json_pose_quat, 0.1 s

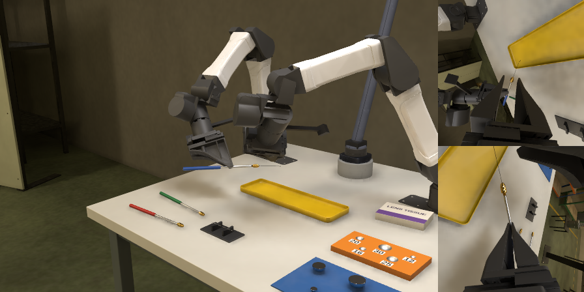R 390 -103 97, 25 70 -67, 52 49 70, 4. L 331 -2 133, -26 -69 -68, 47 52 -71, 25. Camera 1141 833 498, -58 -76 -28, -79 62 -4
{"right": {"position": [0.390, -0.103, 0.097], "rotation": [0.002, 0.302, 0.862, 0.407], "gripper": 0.004}, "left": {"position": [0.331, -0.002, 0.133], "rotation": [0.021, -0.279, -0.872, 0.402], "gripper": 0.025}}

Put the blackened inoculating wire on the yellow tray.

{"right": {"rotation": [0.002, 0.303, 0.862, 0.407], "gripper": 0.000}, "left": {"position": [0.333, -0.007, 0.123], "rotation": [0.021, -0.291, -0.868, 0.402]}}
